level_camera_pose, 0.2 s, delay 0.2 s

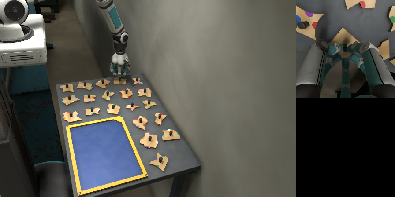R -105 849 1315, 0 100 0, -96 0 26, 25, tips 0 -23 146, 18 -6 146, 11 16 146, -11 16 146, -19 -6 146. Base. Camera 1751, 5 62 79, 100 -9 0
R474712579500600500404500526025t500500500i500500500m500500500r500500500l500500500 B500500500

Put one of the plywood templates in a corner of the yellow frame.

R474719579500600500404500527016t500509500i497501500m498497500r502497500l503501500
